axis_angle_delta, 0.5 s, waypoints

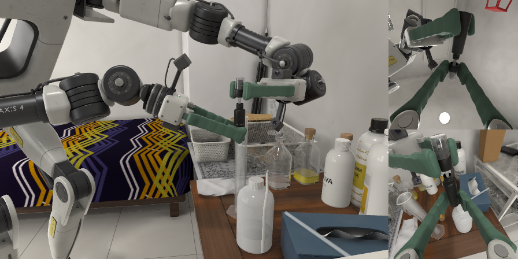R 685 225 259, 73 56 -39, 60 -80 0, 21. L 690 235 344, -19 -98 7, 98 -19 0, 19. Camera 966 -250 412, -62 74 -26, 77 64 -2

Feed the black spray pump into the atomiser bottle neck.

right position: -0.1 -0.1 0.1; rotation: 0.25 0.75 -0.61 0.7; gripper: 0.0
left position: 0.0 0.0 -0.8; rotation: 0.69 0.68 0.24 0.5; gripper: 0.9
